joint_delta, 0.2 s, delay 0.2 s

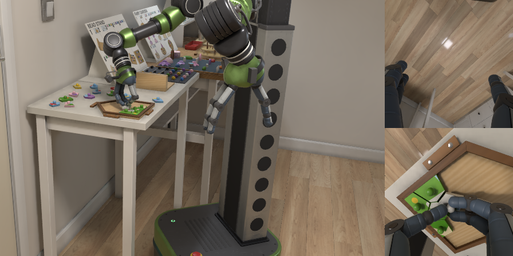R joints -8 -2 73 42 -86 66, 382 -94 28, -3 6 -100, 38 -92 -7, 1, tips 0 -10 129, 12 8 131, -12 8 130. L joints 56 34 60 -36 -114 -65, 341 703 241, 0 0 -100, -100 0 0, 126, tips 0 75 145, 12 -74 147, -12 -74 147. Torso joints 830. Base. Camera 831 1563 589, -38 -86 -35, -92 38 6

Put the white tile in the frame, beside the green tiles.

R502501494502505496499t500502499i500498499m500500499 L500500499500500500500
